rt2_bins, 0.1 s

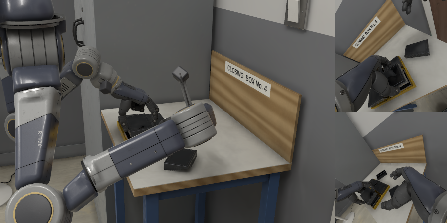R 402 -224 161, -9 89 -45, 99 10 1, 82, tips 15 -2 124, 24 95 126, 6 95 125, -10 40 66, -21 39 60. L 377 -33 78, 12 4 -99, -97 20 -11, 62, tips 15 -8 125, 24 -85 126, 6 -85 125, -10 -43 56, -22 -42 51. Base. Camera -38 -952 514, 45 81 -37, 88 -48 1

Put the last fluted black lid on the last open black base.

0 128 128 128 128 128 128 37 128 128 128 128 128 128 128 128 128 128 128 128 128 128 128 127 128 128 128 128 128 130 128 128 128 128 128 128 128 128 128 128 128 128 128 128 128 128 128 128
